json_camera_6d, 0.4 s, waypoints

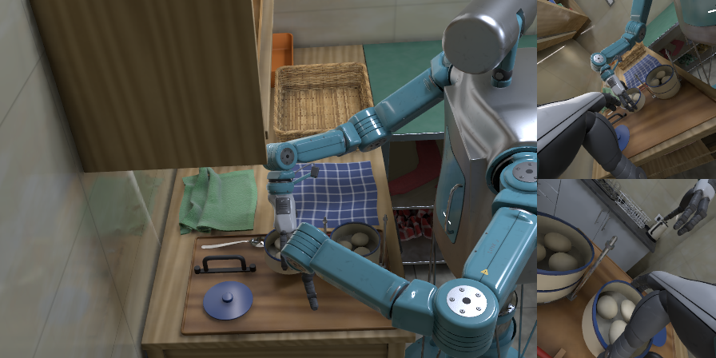R 51 164 1598, 7 77 63, -2 63 -77, 96, tips 16 -19 119, 23 112 121, 4 110 124. L 74 201 1330, 7 77 63, 19 61 -77, 96, tips 15 31 112, 21 -124 112, 4 -124 113. Base. Camera 1221, -7 -77 -63
{"right": {"position": [0.051, 0.164, 1.598], "rotation": [0.997, -0.041, -0.063, -0.023, 0.632, -0.775], "gripper": 0.096, "thumb": [0.016, -0.019, 0.119], "index": [0.023, 0.112, 0.121], "middle": [0.004, 0.110, 0.124]}, "left": {"position": [0.074, 0.201, 1.330], "rotation": [0.980, -0.174, 0.099, 0.187, 0.612, -0.768], "gripper": 0.096, "thumb": [0.015, 0.031, 0.112], "index": [0.021, -0.124, 0.112], "middle": [0.004, -0.124, 0.113]}, "base": [0.000, 0.000, 0.000]}

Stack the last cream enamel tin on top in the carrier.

{"right": {"position": [0.048, 0.107, 1.553], "rotation": [0.997, -0.043, -0.064, -0.022, 0.632, -0.775], "gripper": 0.096, "thumb": [0.014, 0.005, 0.124], "index": [0.021, 0.088, 0.127], "middle": [0.005, 0.096, 0.125]}, "left": {"position": [0.074, 0.201, 1.330], "rotation": [0.980, -0.174, 0.099, 0.187, 0.612, -0.768], "gripper": 0.096, "thumb": [0.015, 0.031, 0.112], "index": [0.021, -0.124, 0.112], "middle": [0.004, -0.124, 0.114]}, "base": [0.000, 0.000, 0.000]}
